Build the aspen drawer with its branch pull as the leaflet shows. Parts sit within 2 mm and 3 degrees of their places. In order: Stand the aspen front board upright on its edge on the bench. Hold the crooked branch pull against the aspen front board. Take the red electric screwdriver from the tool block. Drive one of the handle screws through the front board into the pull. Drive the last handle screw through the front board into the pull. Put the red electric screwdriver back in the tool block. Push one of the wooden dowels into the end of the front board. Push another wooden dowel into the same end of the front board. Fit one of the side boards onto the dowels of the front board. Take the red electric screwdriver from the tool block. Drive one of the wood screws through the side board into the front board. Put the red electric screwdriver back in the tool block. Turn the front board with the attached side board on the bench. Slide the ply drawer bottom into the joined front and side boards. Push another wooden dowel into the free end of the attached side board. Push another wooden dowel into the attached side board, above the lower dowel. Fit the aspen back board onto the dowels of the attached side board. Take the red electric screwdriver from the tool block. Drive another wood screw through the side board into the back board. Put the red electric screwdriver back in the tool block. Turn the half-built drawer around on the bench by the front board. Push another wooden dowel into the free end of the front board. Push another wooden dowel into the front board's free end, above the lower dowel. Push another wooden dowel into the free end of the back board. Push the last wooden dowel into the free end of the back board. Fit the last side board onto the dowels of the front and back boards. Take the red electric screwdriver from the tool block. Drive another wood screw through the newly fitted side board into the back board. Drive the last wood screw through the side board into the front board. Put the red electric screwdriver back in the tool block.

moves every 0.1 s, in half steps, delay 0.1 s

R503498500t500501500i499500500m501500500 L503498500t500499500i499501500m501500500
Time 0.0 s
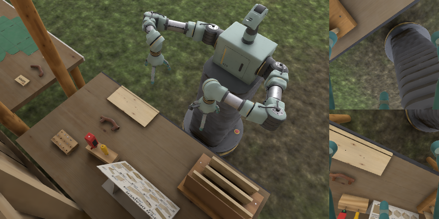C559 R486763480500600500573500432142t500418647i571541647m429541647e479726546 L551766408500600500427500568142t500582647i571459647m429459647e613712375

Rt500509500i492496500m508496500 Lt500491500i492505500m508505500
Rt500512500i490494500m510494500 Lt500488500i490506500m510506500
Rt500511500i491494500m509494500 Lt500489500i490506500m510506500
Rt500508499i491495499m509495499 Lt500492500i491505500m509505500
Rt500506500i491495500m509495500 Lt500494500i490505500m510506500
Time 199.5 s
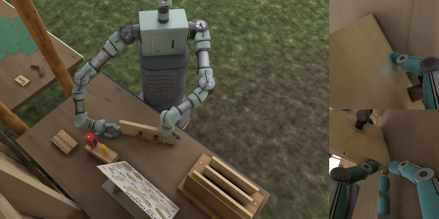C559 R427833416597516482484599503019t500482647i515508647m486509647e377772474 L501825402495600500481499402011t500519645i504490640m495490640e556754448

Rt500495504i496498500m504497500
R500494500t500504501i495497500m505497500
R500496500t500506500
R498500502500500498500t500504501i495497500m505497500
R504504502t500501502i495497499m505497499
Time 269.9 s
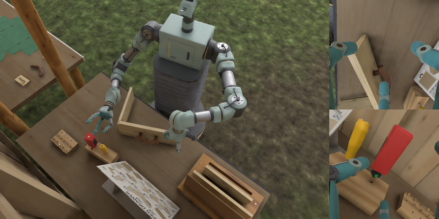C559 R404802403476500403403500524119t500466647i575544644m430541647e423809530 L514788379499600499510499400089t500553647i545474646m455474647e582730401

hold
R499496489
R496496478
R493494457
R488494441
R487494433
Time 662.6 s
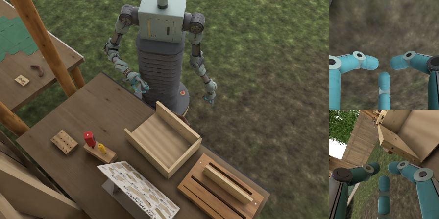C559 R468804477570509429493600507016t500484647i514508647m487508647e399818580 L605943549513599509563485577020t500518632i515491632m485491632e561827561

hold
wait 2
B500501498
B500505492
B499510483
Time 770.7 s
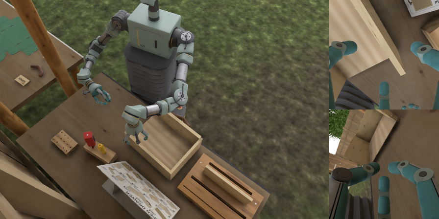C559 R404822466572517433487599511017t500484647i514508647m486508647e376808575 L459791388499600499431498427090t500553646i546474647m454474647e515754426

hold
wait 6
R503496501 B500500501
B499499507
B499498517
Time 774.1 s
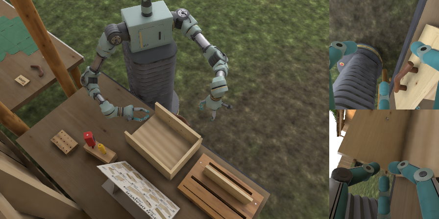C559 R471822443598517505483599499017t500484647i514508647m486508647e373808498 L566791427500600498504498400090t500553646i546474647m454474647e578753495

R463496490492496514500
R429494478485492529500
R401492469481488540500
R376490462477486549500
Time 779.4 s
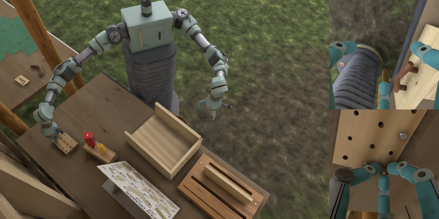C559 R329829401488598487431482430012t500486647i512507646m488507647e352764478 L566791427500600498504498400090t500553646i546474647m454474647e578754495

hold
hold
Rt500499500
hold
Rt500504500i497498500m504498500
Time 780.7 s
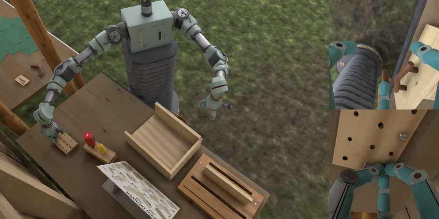C559 R329830401488598487431482430002t500492646i508505647m492505647e352764478 L566791427500600498504498400090t500553646i546474647m454474647e578754495

Rm511494493
Ri490495494
hold
R501494503
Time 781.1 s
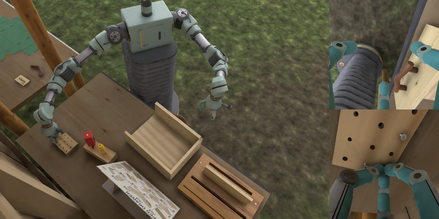C559 R329830401488598487431482430001t500492646i508504646m492504646e352765478 L566791427500600498504498400090t500553646i546474647m454474647e578754495

R501490503
R501482503
R501472503
R502460505
R506452507
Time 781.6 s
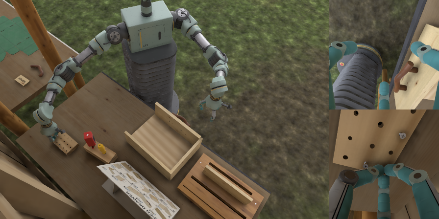C559 R329829401488598487431482430001t500492646i508504646m492504646e352764478 L566791427500600498504498400090t500553646i546474647m454474647e578754495

R520448510502502494500
R542446514504504489500
R576450520510506480500
R608456526512508473500
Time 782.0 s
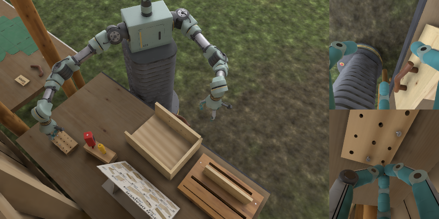C559 R331822402489599488430484430001t500492646i508504646m492504646e350761479 L566791427500600498504498400090t500553646i546474647m454474647e578754495

R631462532515510465500
R645466536519510462500
R653468536519512460500
R656468535520512458500e510508491
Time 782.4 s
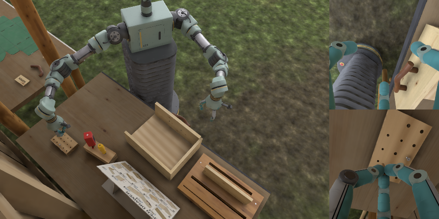C559 R348816406504600495426499433001t500492646i508504646m492504646e349758480 L566791427500600498504498400090t500553646i546474647m454474647e578754495

R656470535520514458500e511512487
R656470533518514458500e514518486
R657472532519514456500
R658472530519516456500
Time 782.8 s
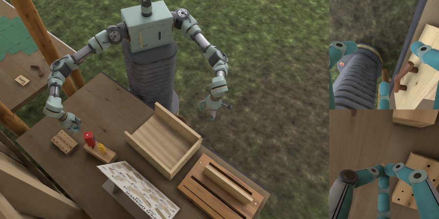C559 R372812410524597503424521439001t500492646i508504646m492504646e349758479 L566791427500600498504498400090t500553646i546474647m454474647e578754495

R658474528521516457500
R659474526521516457500
R660474524519516456500
R659474522519518456500
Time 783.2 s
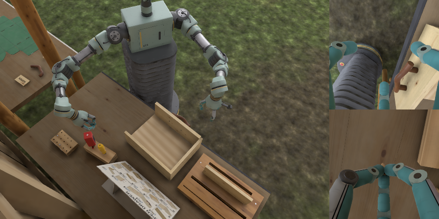C559 R396808414545589510426543448001t500492646i508504646m492504646e351761477 L566791427500600498504498400090t500553646i546474647m454474647e578754495

R657474519519518456500e535552481
R658474517519518456500e541560481
R659474515519518456500e548568482
R659474515519518456500
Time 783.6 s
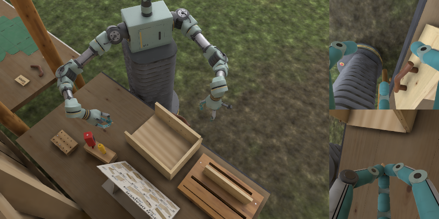C559 R420805417565575513434564460001t500492646i508504646m492504646e355767475 L566791427500600498504498400090t500553646i546474647m454474647e578754495

R660474513520518454500
R658476513520518454500
R658476511520518454500e573584487
R658476511520518454500e583588491
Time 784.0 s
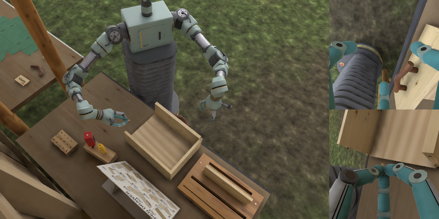C559 R444801419581557513448581473001t500492646i508504646m492504646e363777473 L566791427500600498504498400090t500553646i546474647m454474647e578754495

R661478510520518452500e595594493
R661478510520516452500e601594498
R658482511520516452500e610592503
R650482510521516455500e613588506
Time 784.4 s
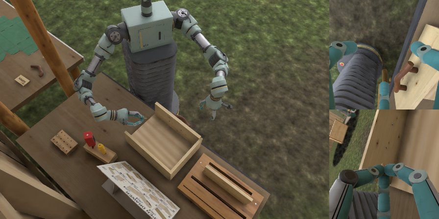C559 R468797420593535510467593486001t500492646i508504646m492504646e375790472 L566791427500600498504498400090t500553646i546474647m454474647e578753495

R626486507519514462500
R596488506513510471500
R560492506509508482500
R530494505504504489500
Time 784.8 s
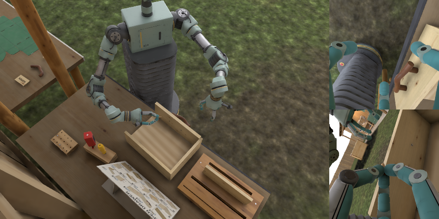C559 R489795420599513506487599497001t500492646i508504646m492504646e390802473 L566791427500600498504498400090t500553646i546474647m454474647e578754495

hold
hold
Rm510496494
hold
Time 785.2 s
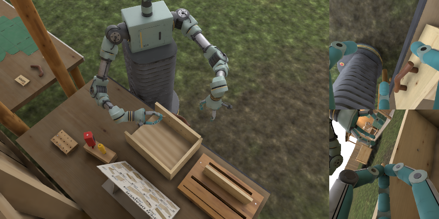C559 R493794420600509504491600500001t500492646i508504646m492504646e393804474 L566791427500600498504498400090t500553646i546474647m454474647e578754495

hold
hold
hold
R499498502
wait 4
B501501494
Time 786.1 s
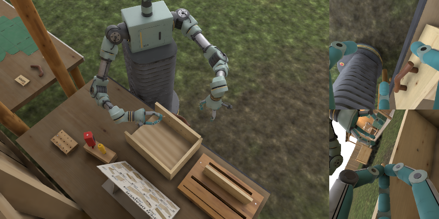C559 R492794420600508504492600500001t500492646i508504646m492504646e393804474 L566791427500600498504498400090t500553646i546474647m454474647e578754495

B502503484
B503505470
B503506459
B505508448
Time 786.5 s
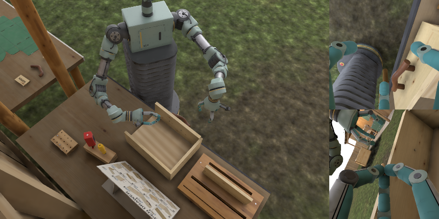C559 R488794419600508500492600500001t500492646i508504646m492504646e391804477 L562791423500600498500498400090t500553646i546474647m454474647e577754490

B506509438
B507511429
B507512423
B508513418
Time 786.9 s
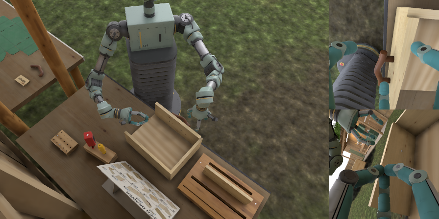C559 R469794417598509484492600501001t500492646i508504646m492504646e383804490 L543791409500600498484498401090t500553646i546474647m454474647e568754473

B509512415
B509512414
B508513416
B508513419
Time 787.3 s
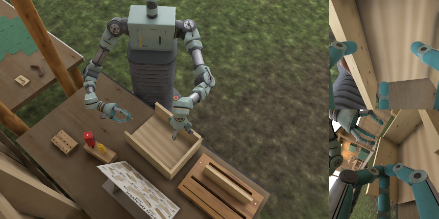C559 R443794420592509462492600503001t500492646i508504646m492504646e375804510 L513791395499600499462498408090t500553646i546474647m454474647e552754451

B507512424
B507510431
B506509440
B505507450
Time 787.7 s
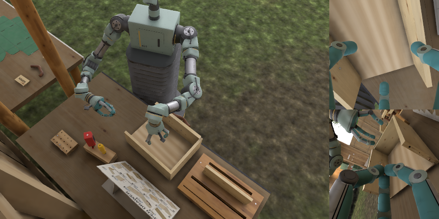C559 R420794427582509443493600505001t500492646i508504646m492504646e373804530 L483791388499600499443498418090t500553646i546474647m454474647e533753435

B503506461
B502504473
B501503485
hold
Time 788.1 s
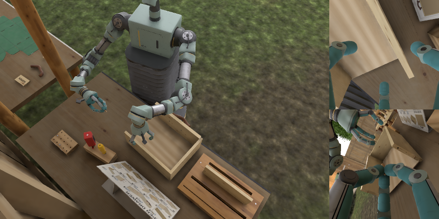C559 R408795434574508434494600506001t500492646i508504646m492504646e373804541 L465791387499600499434499425090t500553646i546474647m454474647e521753428

hold
R504498500 L503498503500498500500 B500500500
R513504490 L501496502500492500500
R527514477t500507496i490496494m510494494 L500496500500482500500
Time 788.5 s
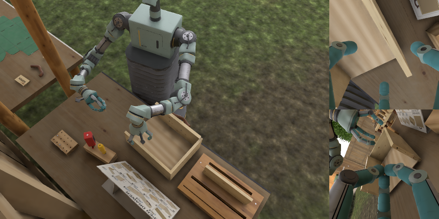C559 R407794434574509433494600506001t500492646i508504646m492504646e374804542 L464791387499600499433498426090t500553646i546474647m454474647e520754427

R550528456 L498492495498464501500
R572542435 L497492493496448500500
R589554419 L493490490496436500500
R598560411 L493492490496428502500
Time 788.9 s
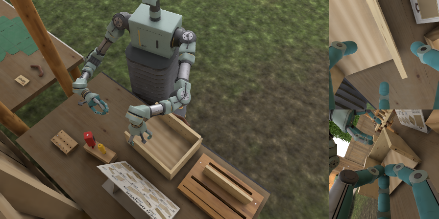C559 R412798429574508433494600506001t500492645i508505646m492504646e377806538 L464790387499600498444498417090t500553646i546474647m454474647e519752427

R595556414 L493492490496424502500
R587550424501502502500e582516424 L494490492496422502500
R570538441e567510440 L494492492497422503500
R553528457 L495492493497422503500
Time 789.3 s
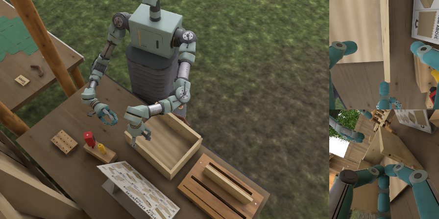C559 R426807416574508433494600506001t500492645i508505646m492504646e389809526 L462790385500600496479496402090t500553646i546474647m454474647e518749427

R535520471 L495494493498424505500
R523512483 L493496494498424505500
R511506491 L493496494500422504500
L494498496500422504500
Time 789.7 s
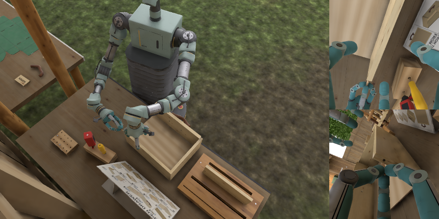C559 R433811410573509433493600506001t500492645i508505646m492504646e396810520 L462789383500600495518495402090t500553646i546474647m454474647e518747426

L494498496500422504500
R501496502 L494500496500422504500
L492502497501424506500
L493502499502422505500
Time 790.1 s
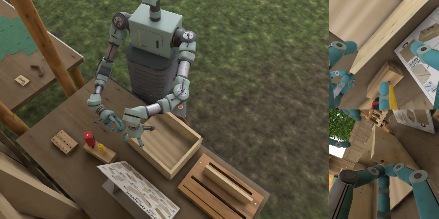C559 R433812409573509433493600506001t500492645i508505646m492504646e396810519 L460789382500600495556496417090t500553646i546474647m454474647e516744427

L493504499502424505500
L494504501502422505500
L494506501502422505500
L495508502504422505500
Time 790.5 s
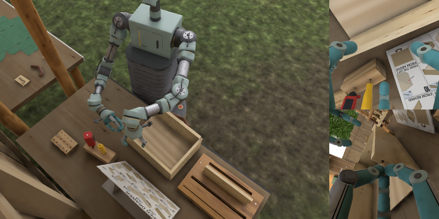C559 R433812409573509433493600506001t500492645i508505646m492504646e396810520 L459790381499600496583499445090t500553646i546474647m454474647e515743427

Rm511495494 L495510504504422505500
L496510506503424503500
L497510508503424503500
L499512512503424501500
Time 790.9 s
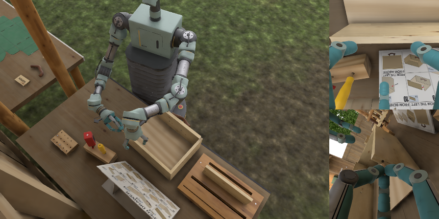C559 R433812409573509433493600506001t500492645i508505646m492504646e396810520 L458792381498600497598502482090t500553646i546474647m454474647e514743427

L501512513503422501500
L505514515504422500500
L505514517504422500500
L506514519504422500500
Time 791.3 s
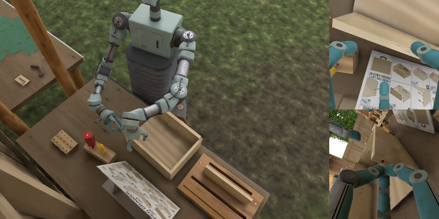C559 R433812409573509433493600506001t500492645i508505646m492505646e396810520 L458794383499600498598502522090t500553646i546474647m454474647e515742427

L507514521502424499500
L509514520502428499500
L508510518502440499500
L506508515502454499500
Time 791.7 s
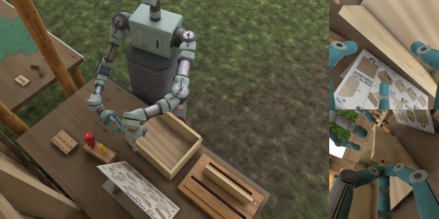C559 R433812409573509433493600506001t500492645i508505646m492505646e396810520 L459797385499600499582501558090t500553646i546474647m454474647e517742426

L505504511500470500500
hold
hold
hold
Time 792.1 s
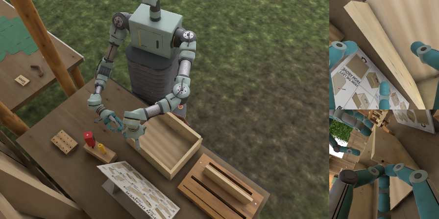C559 R433812409573509433493600506001t500492645i508505646m492505646e396810520 L459798387500600500568501573090t500553646i546474647m454474647e519742426

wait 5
R499496503
hold
hold
L497510499t500492500i493504500m507504500
L494526496502500499500t500488500i490506500m510505500
L493558494t500488500i490506500m510505500
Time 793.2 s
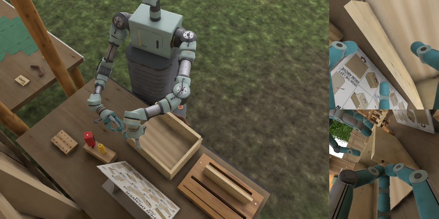C559 R433812409573509433493600506001t500492645i508505646m492505646e396810520 L459799387500600499568501574088t500552647i545474647m455474647e519742426

L493586494t500488500i489506500m511506500
L497610497t500488500i489506500m511506500
L497620499t500488500i489506500m511507500
L501610502t500488500i489506500m511507499
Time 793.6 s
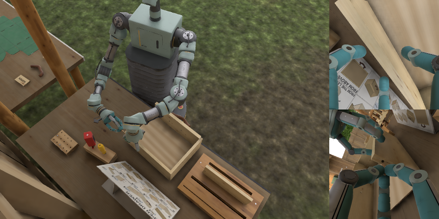C559 R433812409573509433493600506001t500492645i508505646m492505646e396810520 L458809385500600501568499574058t500536647i532481647m467481647e515749427

L502592504t500488500i489506500m511507499
L502568504t500488500i489506500m511506500
L502548504t500488500i489506500m511506500
L503534503t500495500i490506500m510505500
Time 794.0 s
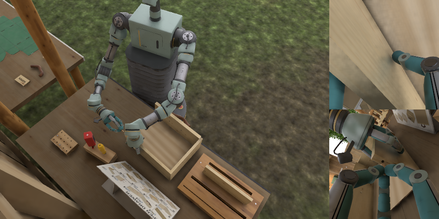C559 R433812409573509433493600506001t500492645i508505646m492505646e396810520 L458825385500600501568499574029t500521647i520488647m480489647e513758429

L502526504t500489494i487507492m512507492
R501498502 L501524502t500473481i471518474m529518474
L501524502t500460467i462525453m538525454
L502526504t500459464i468525459m533525459
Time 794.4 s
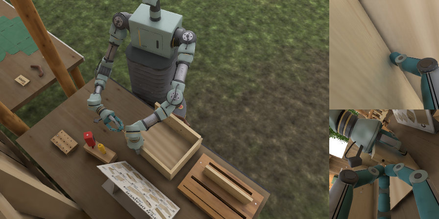C559 R433811410573509433493600506001t500492645i508505646m492505646e396810520 L458829385500600500568500574009t500518646i506492642m493492642e512760430

L500526504t500457464i465525456m535525456
L502528504t500458465
Rt500506497i491495495m512495493 Li466525456m535525456
hold
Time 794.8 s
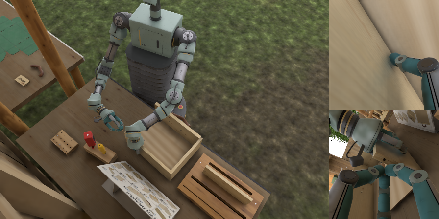C559 R433811410573509433493600506001t500492645i508505646m492505646e396810519 L458829385500600500568500574007t500517645i504492641m495492641e510760431

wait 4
L502528505
hold
hold
hold
R501500497
R505500496
